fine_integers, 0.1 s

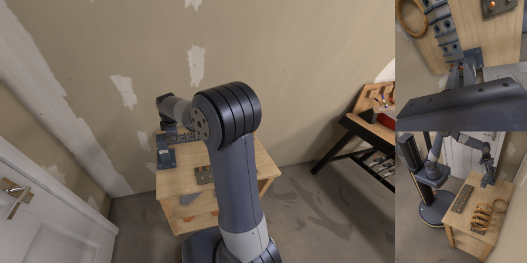R 551 171 197, 22 0 -97, -97 -3 -22, 13. Base. Head -10 43. Camera 23 140 711, 72 -12 -68, -17 -99 0
55108,17106,19711,-21289,20747,-2347,1272,0,0,0,-1694,7490

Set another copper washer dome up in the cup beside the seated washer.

55249,17073,19151,-21290,20746,-2347,0,17,20,-5,-1697,7490
